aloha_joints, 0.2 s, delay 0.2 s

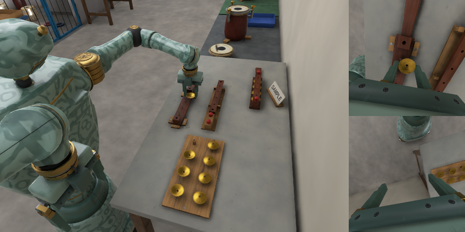R joints 141 45 -99 116 -97 117 -149, 410 -182 272, 0 0 -100, 0 100 0, 110. L joints 101 91 -95 106 119 -100 -40, 406 511 44, 0 1 -100, 100 8 0, 43. Torso joints 233. Base. Camera 706 -316 713, -32 66 -68, 92 37 -7
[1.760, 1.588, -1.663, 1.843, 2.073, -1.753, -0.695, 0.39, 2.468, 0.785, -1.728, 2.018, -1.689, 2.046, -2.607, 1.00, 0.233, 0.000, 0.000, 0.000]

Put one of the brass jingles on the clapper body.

[1.787, 1.624, -1.609, 1.862, 2.144, -1.861, -0.674, 0.30, 2.468, 0.785, -1.727, 2.019, -1.689, 2.046, -2.606, 1.00, 0.233, 0.000, 0.000, 0.000]
